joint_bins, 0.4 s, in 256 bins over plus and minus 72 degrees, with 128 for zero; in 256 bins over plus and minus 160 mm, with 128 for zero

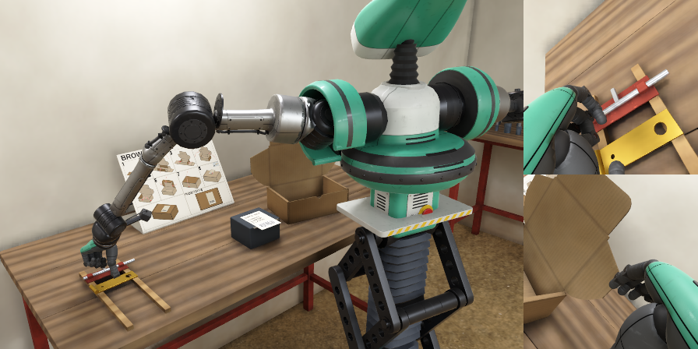R joints 33 80 -49 110 108 -19 -36, 494 -256 1047, 33 27 -90, 70 57 43, 86, tips 15 -4 124, 21 98 125, 4 97 125, -13 98 122, -28 99 105. L joints -33 105 -35 70 41 20 80, 296 704 897, -1 -1 -100, -95 -31 2, 29, tips 16 -17 107, 16 -78 108, 6 -44 74, -10 -40 66, -22 -39 60. Torso joints 381. Base. Camera -859 766 1559, 86 -39 -34, -42 -91 -3

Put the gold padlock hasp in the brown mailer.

128 128 128 128 128 128 128 229 128 128 128 128 128 128 128 128 128 128 128 128 128 128 128 86 113 181 118 102 124 139 76 128 128 128 128 128 128 128 128 128 128 128 128 128 128 128 128 128 128 128
